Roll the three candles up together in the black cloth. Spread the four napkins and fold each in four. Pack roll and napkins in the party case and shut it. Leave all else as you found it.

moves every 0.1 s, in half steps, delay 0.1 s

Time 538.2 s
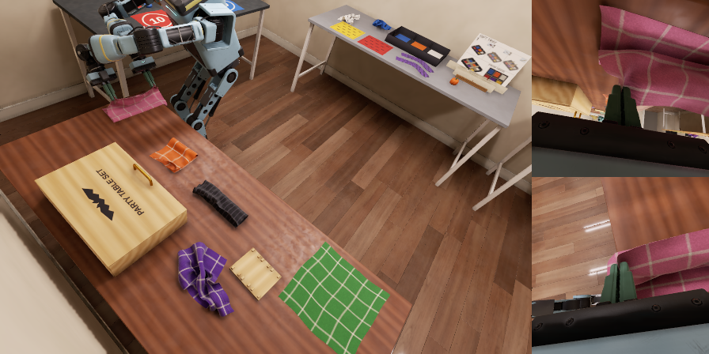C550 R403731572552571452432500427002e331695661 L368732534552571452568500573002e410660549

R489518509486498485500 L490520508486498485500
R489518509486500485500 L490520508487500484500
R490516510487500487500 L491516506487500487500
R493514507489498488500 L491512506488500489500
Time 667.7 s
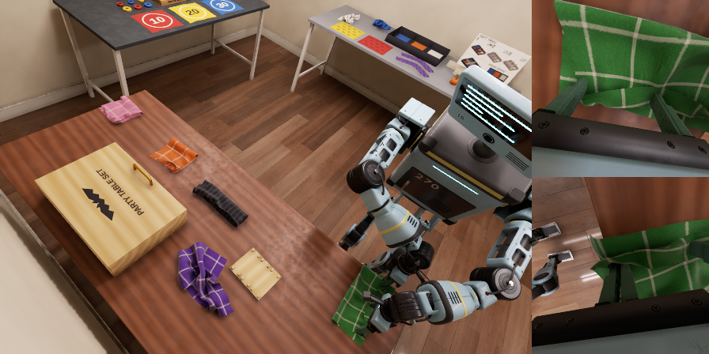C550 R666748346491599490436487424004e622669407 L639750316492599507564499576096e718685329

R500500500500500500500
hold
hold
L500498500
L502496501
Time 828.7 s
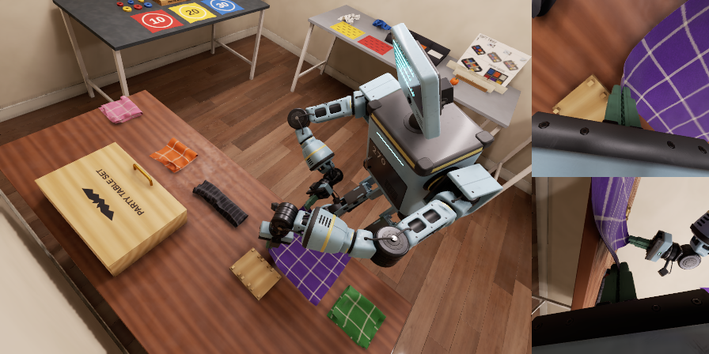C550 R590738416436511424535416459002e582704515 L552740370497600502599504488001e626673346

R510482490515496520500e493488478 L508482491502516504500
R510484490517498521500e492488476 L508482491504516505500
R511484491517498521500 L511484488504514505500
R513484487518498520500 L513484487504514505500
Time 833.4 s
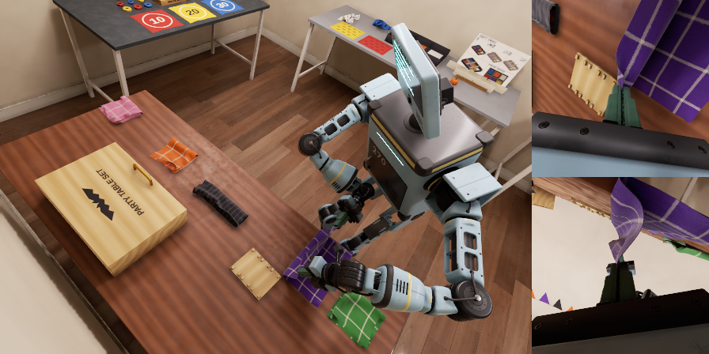C550 R617729391436511424566558452002e591705476 L577731344460586533573551456001e675675311

R504504498505498506500 L504504498
hold
hold
hold
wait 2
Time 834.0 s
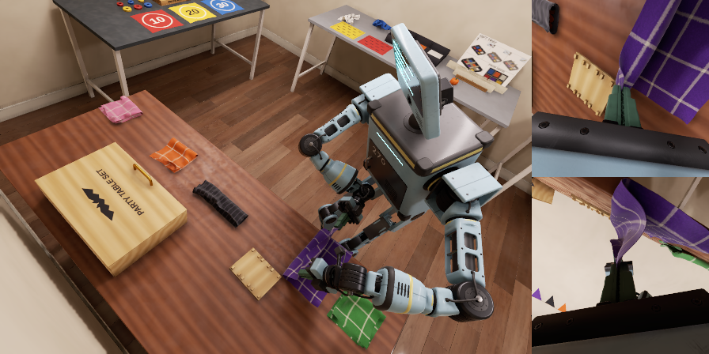C550 R618730391436511424565561454002e591705475 L578731344460585534573552456001e676676311

hold
R501500498502500501500 L501500498501500503500
R503502499502500504500 L502500497
R506502499504500505500e506506499 L503502495502500501500
R508504498505498506500e508512503 L503504492503500502500
R509506497508498510500e509514501 L504506491502500504500
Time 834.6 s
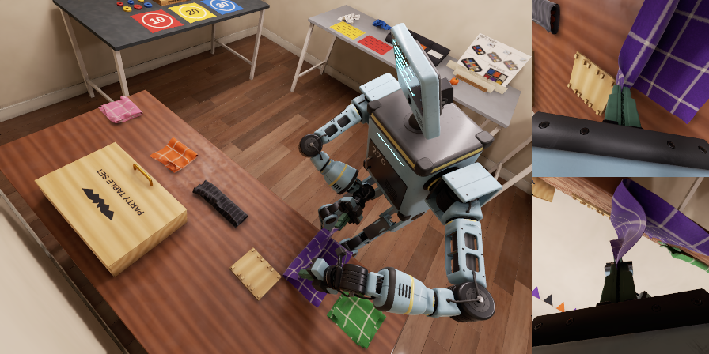C550 R618730391436511424563563455002e591706475 L578731343459584535573553456001e676676311

R509506497508498513500e510514500 L505508489502500504500
R512506496509498511500e511514498 L504506491504500505500
R511508495509498511500e511512498 L505506489504500505500
R511508495511498512500e513512499 L507508490502500504500
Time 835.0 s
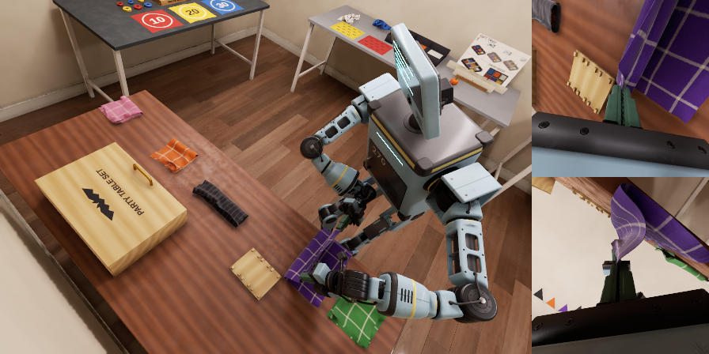C550 R621731390436511424558572461002e594709475 L579733341456582537571557458001e680677310

R511508495511498512500e511512498 L507508490502500504500
R508508496509498511500 L506508492502500504500
R508510496509498511500 L506508492502500504500
R508508496509498511500e509504494 L504506493502498504500
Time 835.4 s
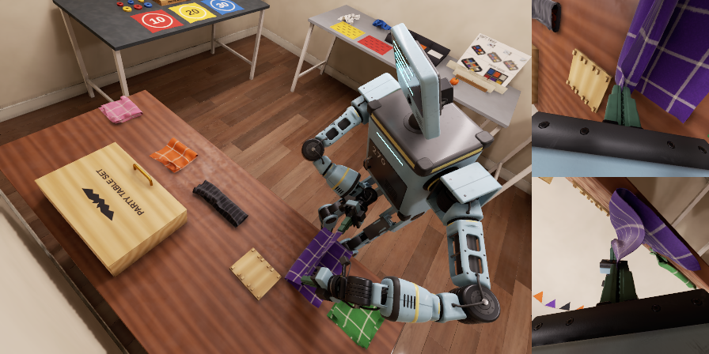C550 R622733388436510424551579468002e596711474 L581735339454580539569560459001e682678310

R508506496508500510500e510510500 L504506493
R507504497505500506500e509512504 L503504495502500501500
Re506512509 L502504497
R502502501
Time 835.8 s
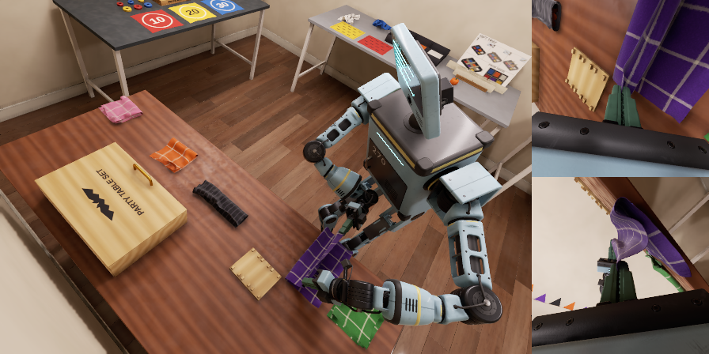C550 R624734387436511424547584472002e598713474 L582736338453579540568561460001e683678310

hold
hold
hold
R503500499502500501500 L499500497
R504502498502498504500 L502502497501500503500
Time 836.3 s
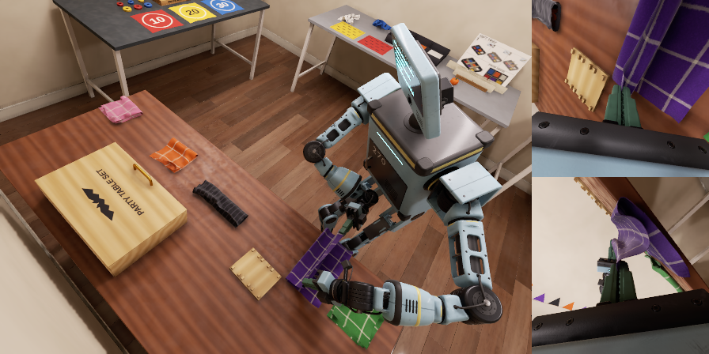C550 R624735387436511424546584472002e598713474 L582736338453579540568561460001e683678310

R505504496505498506500 L503504495
R508506496507500507500 L507506493
R509508494508500510500 L508508491501500503500
R512508493508498510500 L510508490
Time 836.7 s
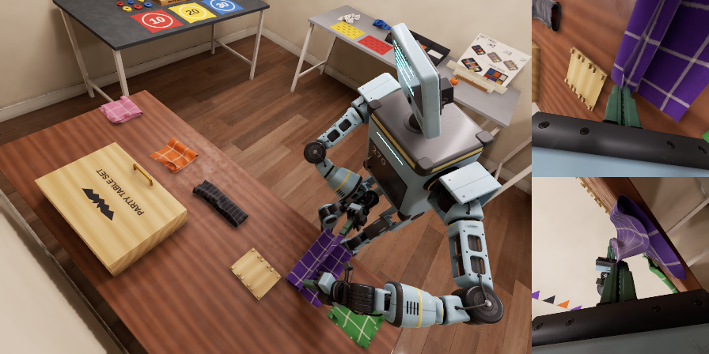C550 R625736386436511424542587476002e599713472 L583737337452578541568562460001e685678310

R513508492509498511500 L510510490502498501500
R513510492509498511500 L511510491503498502500
R513510492509498511500e511506491 L511510491502500504500
R513508492509498511500e512510496 L510508490
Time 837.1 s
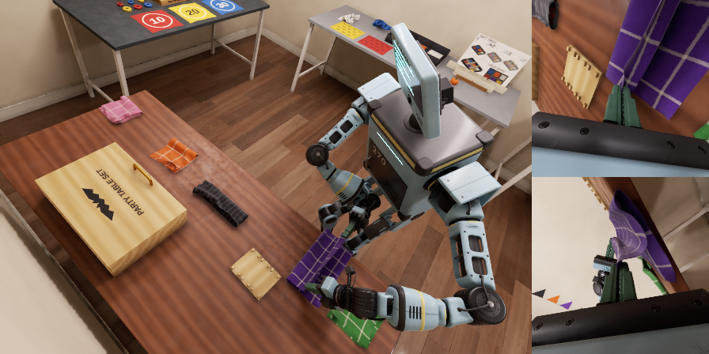C550 R628738384436510424535592483002e602713469 L586739335451576542567564462001e688679309

R512508493509498511500e513512499 L510508490501500503500
R510510492509498511500e514512497 L510508490502498504500
R511510491508498510500e513508495 L511510488
R513510492509498508500 L511510491501500503500
